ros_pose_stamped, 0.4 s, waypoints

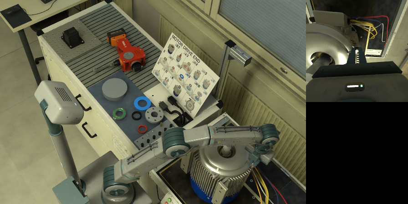R 553 -335 352, 0 0 -100, 14 -99 0, 10. Base. Camera -273 -620 1798, 38 45 -81, 78 -63 2
pose: {position: {x: 0.5534, y: -0.3348, z: 0.3518}, orientation: {x: 0.998, y: 0.070, z: 0.000, w: 0.001}}
gripper: {position: 0.0097}
base: {forward: 0.0000, left: 0.0000, turn_left: 0.000}

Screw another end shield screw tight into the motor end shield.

pose: {position: {x: 0.5535, y: -0.3350, z: 0.3506}, orientation: {x: 0.923, y: -0.385, z: -0.001, w: 0.001}}
gripper: {position: 0.0000}
base: {forward: -0.0001, left: 0.0000, turn_left: 0.000}
